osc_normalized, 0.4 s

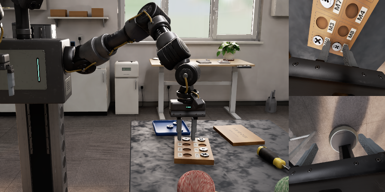R 457 21 1027, 0 0 -100, 0 -100 0, 110. L 478 644 879, 0 0 -100, 0 -100 0, 34. Camera 1479 470 1243, -97 3 -22, 3 100 0

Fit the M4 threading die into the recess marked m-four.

[0.000, 0.000, 0.000, 0.000, 0.000, 0.000, -1.00, 0.000, 0.002, 0.047, 0.000, 0.000, 0.000, 0.39]
